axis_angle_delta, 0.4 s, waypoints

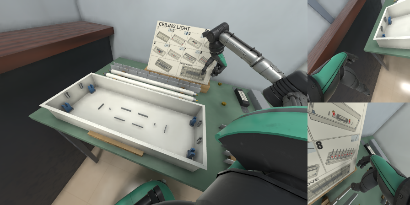R 436 -632 140, 8 11 -99, -36 -92 -13, 58, tips 15 10 125, 23 83 126, 6 83 125, -10 40 66, -21 39 60. L 460 285 141, 0 0 -100, -100 0 0, 96, tips 15 12 123, 21 -106 124, 4 -106 125, -13 -107 122, -28 -104 102. Base. Head -32 37. Camera 151 -46 427, 56 -42 -72, -52 -85 9

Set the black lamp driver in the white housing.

right position: -8.7 -12.1 -0.7; rotation: -0.10 0.09 -0.99 14.3; gripper: 5.8; thumb: 0.0 -0.1 0.0; middle: 0.0 0.0 0.0; ring: 0.0 0.0 0.0; little: 0.0 0.0 0.0
left position: 0.0 0.0 0.0
base: 0.0 0.0 0.0
head: 0.1 0.1
